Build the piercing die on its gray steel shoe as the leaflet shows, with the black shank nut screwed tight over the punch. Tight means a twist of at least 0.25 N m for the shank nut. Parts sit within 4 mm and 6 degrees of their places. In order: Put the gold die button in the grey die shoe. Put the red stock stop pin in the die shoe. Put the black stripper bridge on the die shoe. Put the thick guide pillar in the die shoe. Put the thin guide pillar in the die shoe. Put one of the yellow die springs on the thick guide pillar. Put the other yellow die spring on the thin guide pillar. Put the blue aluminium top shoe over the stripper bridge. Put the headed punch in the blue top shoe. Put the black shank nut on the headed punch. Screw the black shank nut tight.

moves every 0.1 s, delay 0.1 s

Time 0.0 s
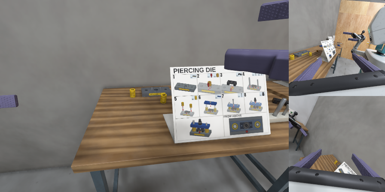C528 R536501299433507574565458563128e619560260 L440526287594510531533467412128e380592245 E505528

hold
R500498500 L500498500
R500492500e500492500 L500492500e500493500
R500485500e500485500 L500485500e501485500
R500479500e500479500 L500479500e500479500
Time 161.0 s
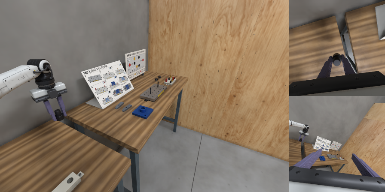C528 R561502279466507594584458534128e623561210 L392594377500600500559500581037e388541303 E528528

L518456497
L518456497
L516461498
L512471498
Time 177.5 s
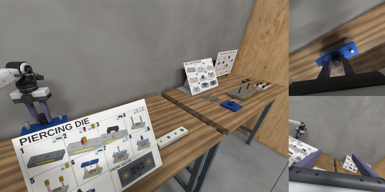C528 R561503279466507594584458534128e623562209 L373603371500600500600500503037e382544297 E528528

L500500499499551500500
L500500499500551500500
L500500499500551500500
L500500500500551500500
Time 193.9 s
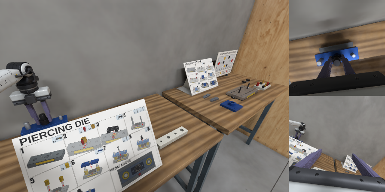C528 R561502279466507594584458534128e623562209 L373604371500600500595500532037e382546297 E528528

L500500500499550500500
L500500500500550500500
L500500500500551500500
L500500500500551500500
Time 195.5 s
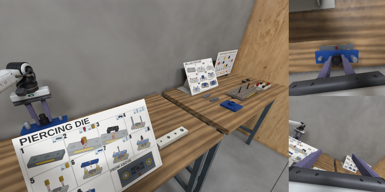C528 R561503279466507594584458534128e623562209 L373604371500600500410500456037e382546297 E528528

hold
hold
L500500500500496501500
L500500500500492501500
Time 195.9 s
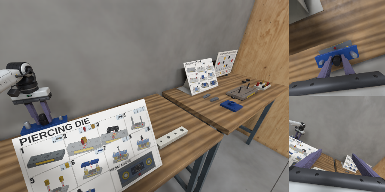C528 R561502279466507594584458534128e623562209 L373604371500600500407500464038e383546298 E528528

hold
L500500500500497500500
hold
hold
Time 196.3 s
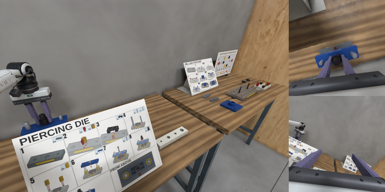C528 R561502279466507594584458534128e623562209 L373604371500600500409500458038e383546297 E528528

L500500500500499500520
hold
hold
hold
L500499500
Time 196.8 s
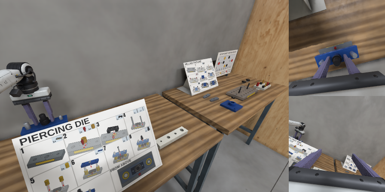C528 R561502279466507594584458534128e623562209 L373604371500600500409500458058e383546297 E528528

L500491500
L500480500
L500472500
L501468499
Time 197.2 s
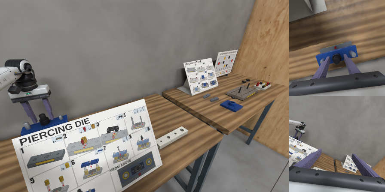C528 R561502279466507594584458534128e623562209 L373598371500600500409500458058e384545299 E528528

L504465493
L508462485
L508468485
L506480489
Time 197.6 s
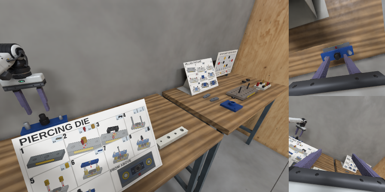C528 R561502279466507594584458534128e623562209 L375582367500600500409500458058e383543298 E528528

L504487493e496492494
L504489494e495489493
L503493495e496493495
hold
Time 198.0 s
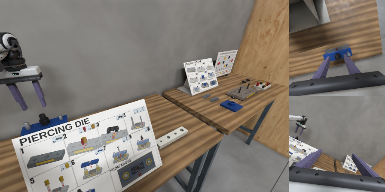C528 R561503279466507594584458534128e623562209 L377576364499600500409500458058e381540295 E528528

hold
hold
hold
hold
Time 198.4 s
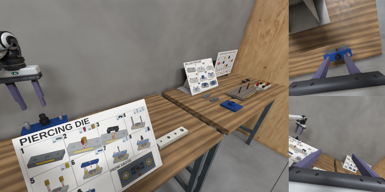C528 R561503279466507594584458534128e623562209 L377576364500600500409500458058e381540295 E528528

hold
L500500500
hold
hold
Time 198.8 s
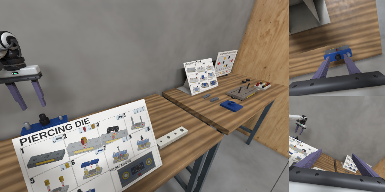C528 R561503279466507594584458534128e623562209 L377576364500600500409500458058e381540295 E528528

hold
hold
hold
hold
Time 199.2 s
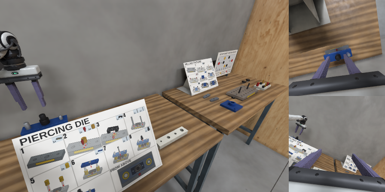C528 R561503279466507594584458534128e623562209 L377576364500600500409500458058e381540295 E528528

done
